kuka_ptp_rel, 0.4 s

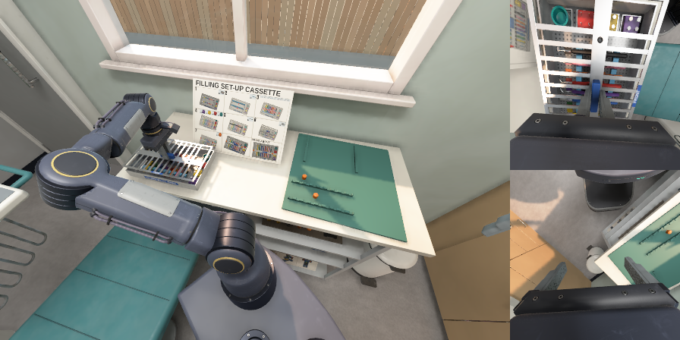R joints -16 13 10 77 -20 99 25, 412 -166 310, 0 0 -100, 0 100 0, 110. L joints -39 -44 -86 80 -56 83 72, 54 680 80, 0 0 -100, -79 -61 0, 14. Torso joints 414. Base. Head 52 52. Camera 18 61 622, 39 48 -78, 78 -62 0

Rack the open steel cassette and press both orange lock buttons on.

L: PTP_REL {A1 0.11, A2 -0.40, A3 -0.41, A4 0.95, A5 -0.37, A6 -0.93, A7 0.41}
L: GRIP(7.0)
